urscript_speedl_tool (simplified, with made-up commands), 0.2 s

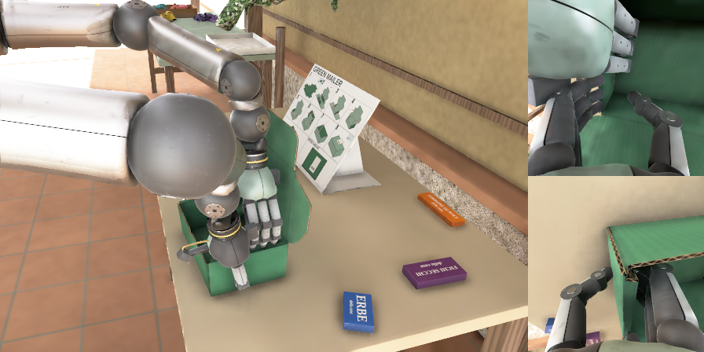R -47 602 696, 12 97 23, -40 -17 90, 4, tips 0 -12 143, 23 9 144, 0 10 146, -23 10 146. L -7 529 745, 7 98 -20, -38 21 90, 35, tips 0 27 145, 23 -25 146, 0 -25 146, -23 -25 146. Base. Camera 631, 1 47 88, 100 -1 0

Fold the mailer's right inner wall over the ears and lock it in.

right: speedl(in_tool([0.000, 0.000, 0.000, 0.00, 0.00, 0.00]), a=5)
right: rq_move(255)
right: set_thumb([0.000, 0.012, -0.010])
right: set_index([0.000, -0.007, -0.005])
right: set_middle([0.000, -0.010, -0.005])
right: set_ring([0.000, -0.007, -0.005])
left: speedl(in_tool([-0.001, 0.015, 0.037, 0.00, 0.00, 0.00]), a=5)
left: rq_move(185)
left: set_thumb([0.000, 0.000, 0.000])
left: set_index([0.000, 0.000, 0.000])
left: set_middle([0.000, 0.000, 0.000])
left: set_ring([0.000, 0.000, 0.000])
set_base([0.000, 0.000, 0.00])
